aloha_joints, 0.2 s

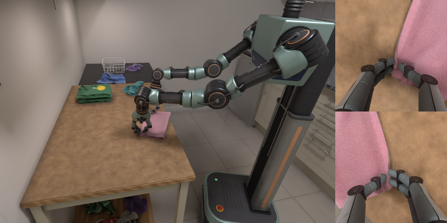R joints 42 -10 44 5 -76 19, 652 -90 20, 15 23 -96, 96 -26 9, 3, tips 0 -18 145, 12 2 146, -12 2 146. L joints 45 -7 39 8 -75 17, 664 117 21, 15 -23 -96, -96 -26 -9, 9, tips 0 24 145, 12 0 147, -12 -4 147. Torso joints 741. Base. Camera 451 944 632, 7 -86 -50, -99 -12 5
[0.789, -0.114, 0.683, 0.143, -1.303, 0.301, 0.07, 0.000, 0.024, 0.145, 0.012, 0.000, 0.147, -0.012, -0.004, 0.147, 0.734, -0.167, 0.768, 0.089, -1.330, 0.337, 0.02, 0.000, -0.018, 0.145, 0.012, 0.002, 0.146, -0.012, 0.002, 0.146, 0.741, 0.000, 0.000, 0.000]

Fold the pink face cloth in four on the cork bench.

[0.789, -0.115, 0.672, 0.142, -1.293, 0.302, 0.00, 0.000, 0.007, 0.140, 0.012, 0.012, 0.141, -0.012, 0.007, 0.141, 0.742, -0.167, 0.745, 0.091, -1.315, 0.337, 0.00, 0.000, 0.010, 0.131, 0.012, -0.016, 0.135, -0.012, -0.019, 0.134, 0.740, 0.000, 0.000, 0.000]
